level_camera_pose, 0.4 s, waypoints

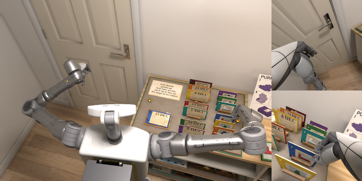R 541 1403 874, -26 96 8, 30 0 95, 0, tips 18 45 134, 24 58 135, 7 59 135, -11 57 130. L -411 1232 1127, 0 100 0, -15 0 -99, 104, tips 9 10 133, 25 -112 135, 7 -113 135, -11 -113 131. Base. Camera 1523, -5 78 63, 100 6 0
R635851468474596508530500595000t500500500i500500500m500500500r500500500 L397808532500600500485500401104t500500500i500500500m500500500r500500500 B500500500

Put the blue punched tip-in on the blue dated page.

R635838471472596500530509595000t504519492i498489495m500494497
